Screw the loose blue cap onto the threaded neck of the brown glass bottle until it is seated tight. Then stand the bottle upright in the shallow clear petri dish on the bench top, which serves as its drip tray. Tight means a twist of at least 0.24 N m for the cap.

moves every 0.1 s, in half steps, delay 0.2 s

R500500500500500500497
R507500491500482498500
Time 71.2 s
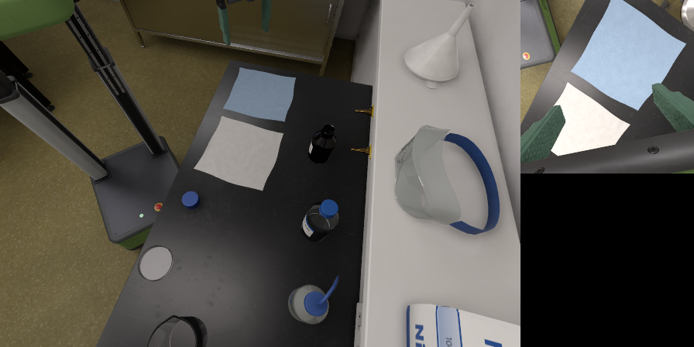C562 R491609417500600500586500551110e466542414

R519500479499452494494
R535500462496416490500
R548498448492384489496
R557498438488364488500
R562496433484352486496
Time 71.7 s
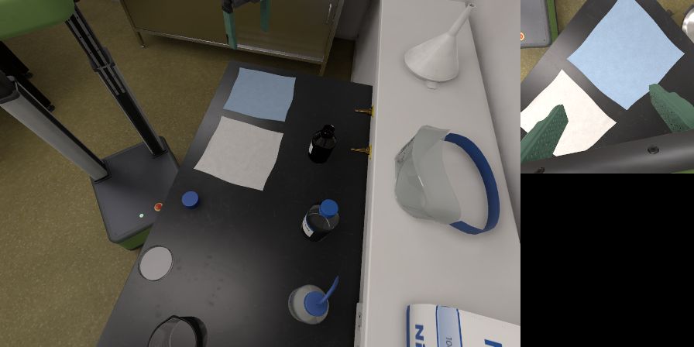C562 R494609414503600500570498572099e467542412

R564496431482348487500
R564494429478346487496
R564494431472346490500
R562492431468346491496
R562492431464346491500
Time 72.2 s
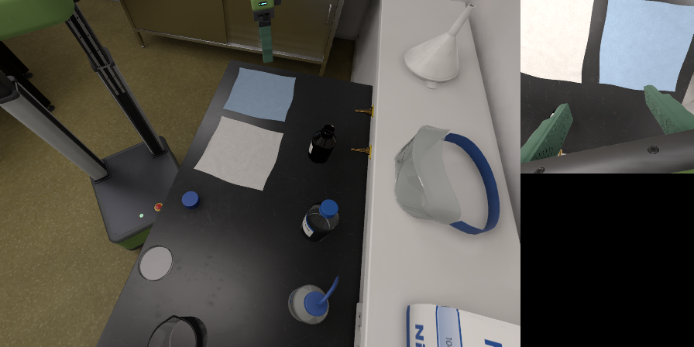C562 R505609402512599497490504599091e471542403

R562490429462346492496
R564490429459346494500
R564488431455348495496
R564488431451350498500
R562486431447350498496
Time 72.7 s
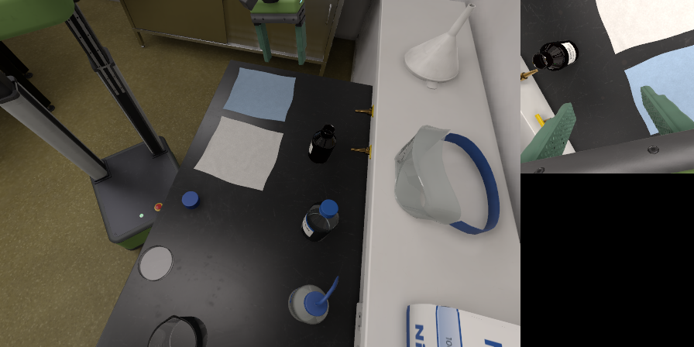C562 R518607388524597493408525530079e476542394

R562486429443350501500
R562484429439352501500
R557484438444366503500
R548486448450388502500
R533490462464422502500
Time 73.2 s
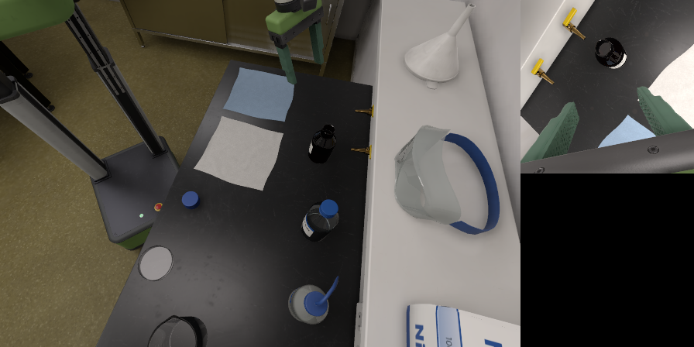C562 R530605375534593488428517432075e482542386

R519494479478454501497
hold
hold
hold
hold
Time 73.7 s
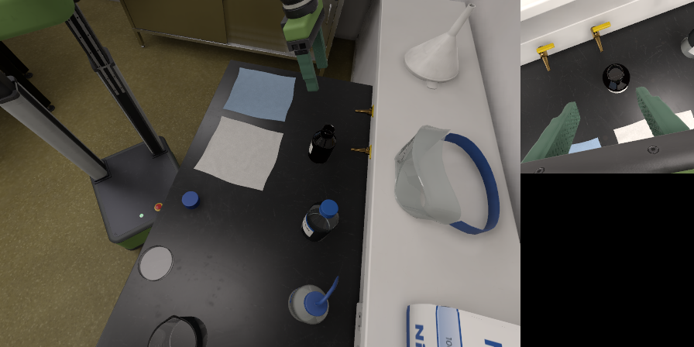C562 R535604369538591485464500407072e485542382

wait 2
R500500500
R500506500e500508500
R500518500e500520500
R500536500e500536500
R500552500e502550500
R500568500e506558497
R500574500e508562497
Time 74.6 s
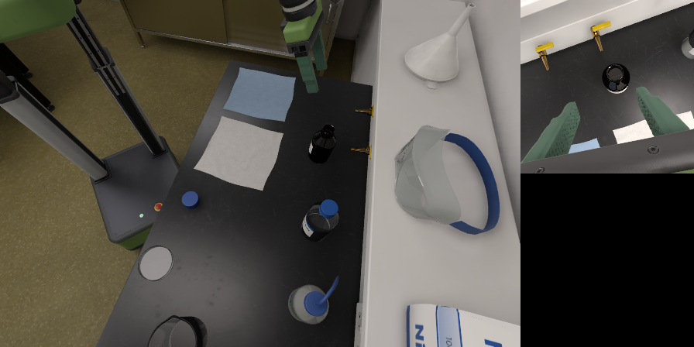C562 R535605369539591485464500407072e485544381

R500574500e508564497
R500574498e506564497
R500572498e502564500
R500574500e502564500
R500574500e502564500
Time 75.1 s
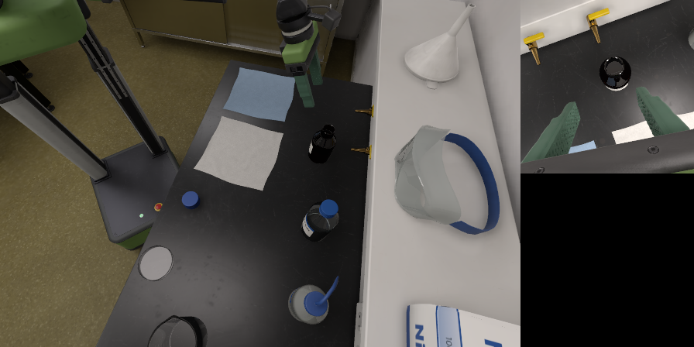C562 R535618369537592486464500407072e486556381

R500574500e502564500
R500572500e500564500
R500572500e500564500
R500572500e500564500
R500566500e496564501
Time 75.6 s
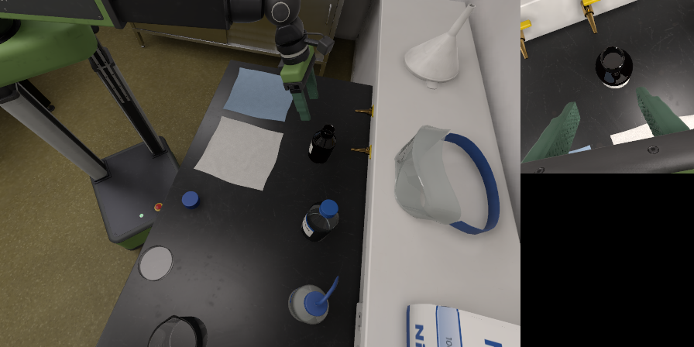C562 R535629369537592486464500407072e486569381

R500554500e492560503
R500538500e492542503
hold
hold
hold
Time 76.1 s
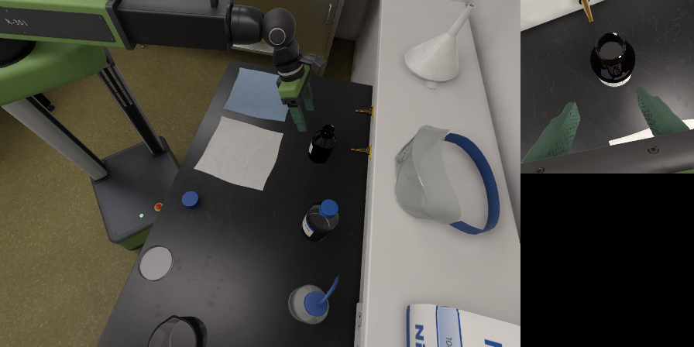C562 R535642369538591485464500407072e485581381

hold
R508500487500502500500
R518500473500504500500
R532500460500506500500
R546500456
R556500459500504500500
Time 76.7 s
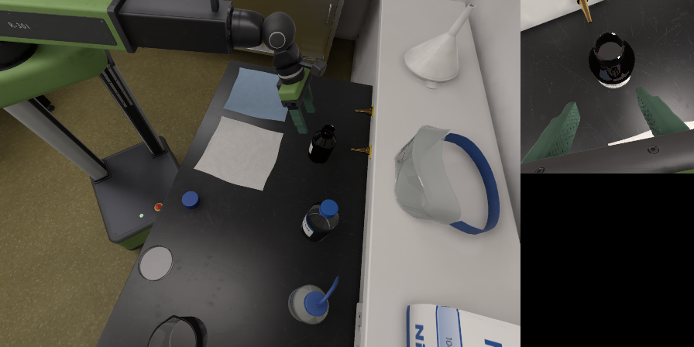C562 R536643368538591485464500407072e486582381

R563500462
R558500469500504498500
R547500476
R530498485
hold
